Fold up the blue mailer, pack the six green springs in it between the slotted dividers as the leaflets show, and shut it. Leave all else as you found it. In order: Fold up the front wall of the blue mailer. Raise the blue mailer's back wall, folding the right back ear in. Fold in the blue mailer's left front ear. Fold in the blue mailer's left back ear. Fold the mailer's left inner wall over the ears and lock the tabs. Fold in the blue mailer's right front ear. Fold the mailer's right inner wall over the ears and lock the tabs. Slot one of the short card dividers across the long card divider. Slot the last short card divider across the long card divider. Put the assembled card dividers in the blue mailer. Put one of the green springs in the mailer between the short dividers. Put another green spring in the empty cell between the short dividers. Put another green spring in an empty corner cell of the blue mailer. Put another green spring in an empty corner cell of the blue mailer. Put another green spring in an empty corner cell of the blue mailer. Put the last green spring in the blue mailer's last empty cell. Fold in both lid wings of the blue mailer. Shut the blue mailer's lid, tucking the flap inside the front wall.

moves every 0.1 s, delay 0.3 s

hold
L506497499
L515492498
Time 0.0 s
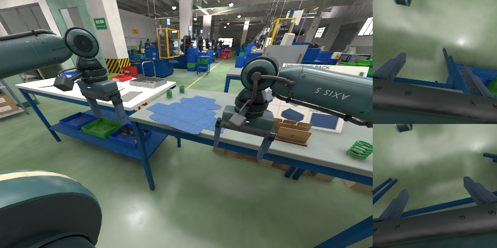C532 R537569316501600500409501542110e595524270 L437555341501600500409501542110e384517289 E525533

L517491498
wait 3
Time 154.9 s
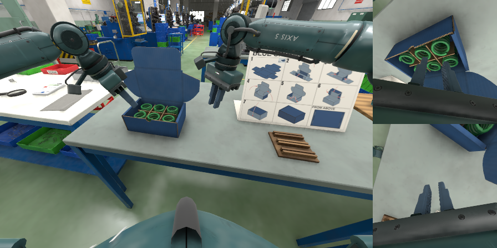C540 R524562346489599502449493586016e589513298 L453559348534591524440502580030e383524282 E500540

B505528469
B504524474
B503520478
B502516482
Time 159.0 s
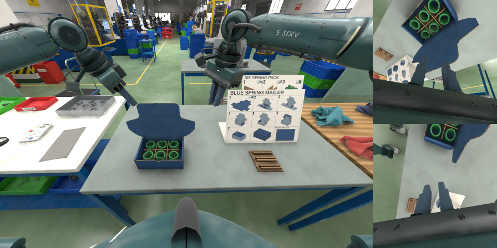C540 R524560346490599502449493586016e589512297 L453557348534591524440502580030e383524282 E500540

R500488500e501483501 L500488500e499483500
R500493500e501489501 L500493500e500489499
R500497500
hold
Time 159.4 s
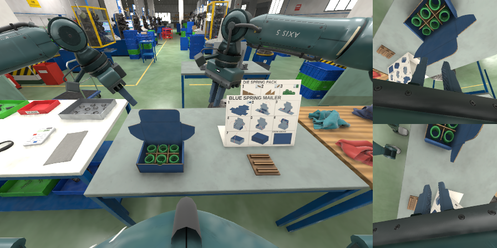C540 R524560346490599502449493586016e589512298 L453557348534591524440502580030e383524282 E500540

hold
hold
hold
R498508504499503502514 L495509504500505501500
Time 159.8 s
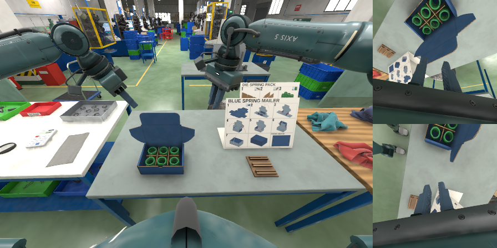C540 R524562346490599502449493586016e589513298 L453559348534591524440502580030e383524282 E500540

R495519508498508505500 L488520509500511502500
R492534514496513509500 L479534515499518503500
R489544518494517512500 L473543518499523503500
R488549520494519514500 L470547519499525504500
R487550521494519514500 L469548520499526504500e510517514
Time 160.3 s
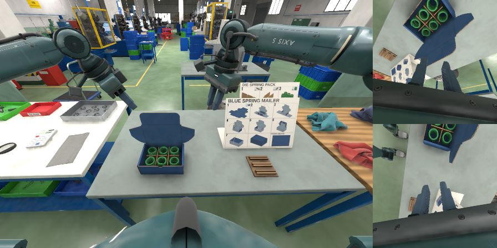C540 R523565347486599501454493589026e589515299 L451563350535591521446501584030e383526283 E500540

R488548521495519513500 L470547520499526504500e514515516
R489546520495519513500 L471546519500525505500
R491537516496515511500 L476537515500521504500
R494525511497510507500 L484525510500514503500
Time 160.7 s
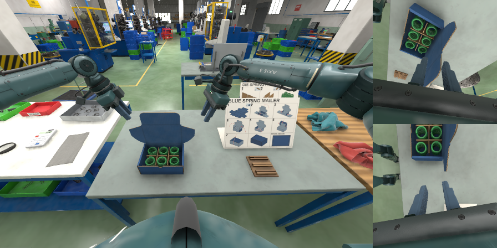C540 R518585355468595499480495598030e589529302 L439582358535593507478500598030e386535287 E500540

R497511506499505503500 L492512505500507501500
R499503502500502501500
hold
L500499500501500501500
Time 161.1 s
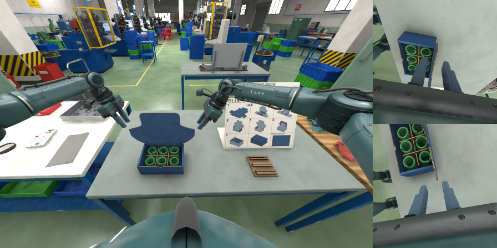C540 R514601362454589501502500600030e588540304 L429598364531595497508501600030e392541293 E500540

R500500500
hold
R499502500 L501502501
R494512501500498500500 L505512501500498500500
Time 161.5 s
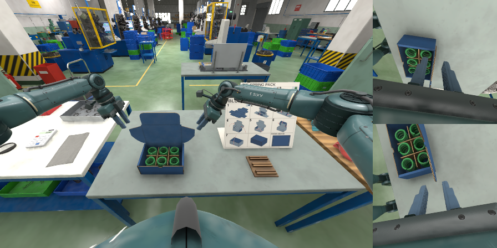C540 R514602363453588502504500600030e588541304 L428599365531595496510500599030e393542294 E500540

R488523502500496500500 L509523501500497500500
R486527502 L510528501
R487524501 L509526500
R493514500 L506516499
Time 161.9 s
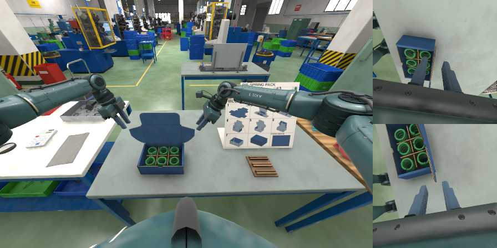C540 R513604363453588501503500600030e586542305 L429601365531595497509500600030e393543294 E500540

hold
hold
hold
R500500500500500500470 L499500500500500500470
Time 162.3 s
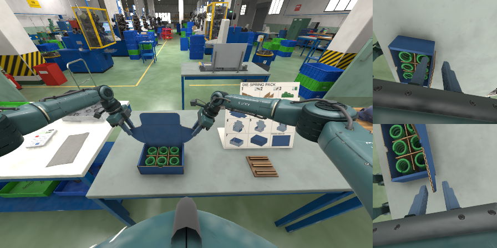C540 R508613363453588500500500600030e581548306 L432611365531595497507500600030e395547295 E500540

hold
L500500500
hold
hold
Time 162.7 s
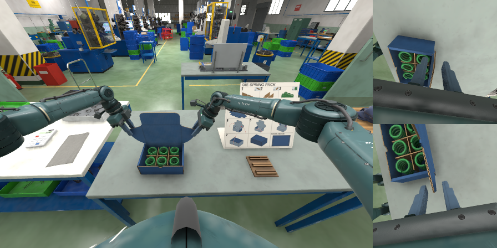C540 R508613363453588500500500600026e581548306 L432611365531595498507500600025e395547295 E500540

hold
hold
hold
hold
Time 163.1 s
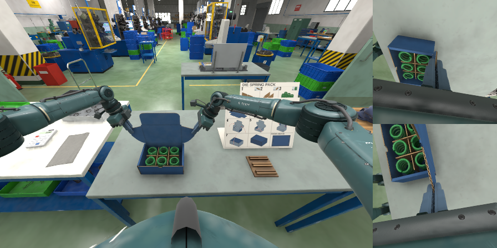C540 R508613363453588500500500600002e581548306 L432611365531595498507500600002e395547295 E500540

hold
R499500500500502500500 L500500500500499500500
R499500497500508500500 L501500497500492500500e493495494
R498500493501516500500e514488496 L501500493500485500500
R497500491501520500500e514485496 L502500491500482500500
R496500491500520500500e510482497 L503500491500481500500
R495500492500520500500e505483498 L503500491500481500500
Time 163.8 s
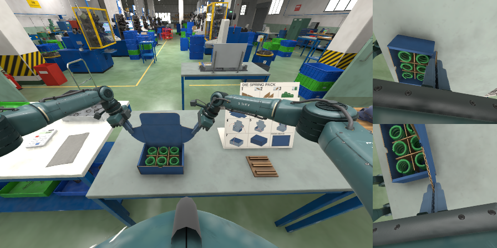C540 R508613362453588501505501600002e582547306 L432611365531595499503500600002e394547294 E500540

R495500492500520500500e502483499 L504500491500482500500
R494500491501520500500e498481500 L505500491500481500500
R493500491501520500500e494479501 L505500491501481499500
R492500492501520500500 L506500491501482499500
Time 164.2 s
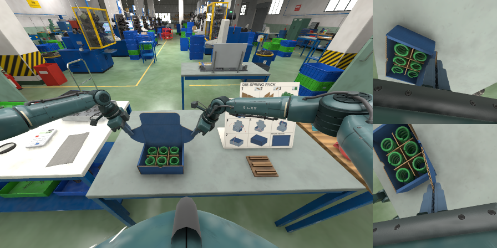C540 R507613358456588515533500595002e587540304 L433611361529595508475500597002e387545289 E500540

R492500493501520500500 L506500492501482499500
R492500493501520501500 L507500492501482499500
R492501494501520501500 L507500492501482499500
R491501494501520500500 L508500493501482499500
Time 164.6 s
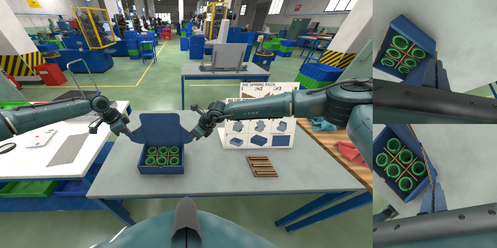C540 R505613355462588528559499581002e586533305 L434611357526595516449499586002e383543284 E500540

R491501495501520500500 L508500494502481499500
R491501495500520501500 L509500494502481499500
R491501496500520501500 L509500495502482499500e501496502
R491501497501520501500 L509500496501482499500
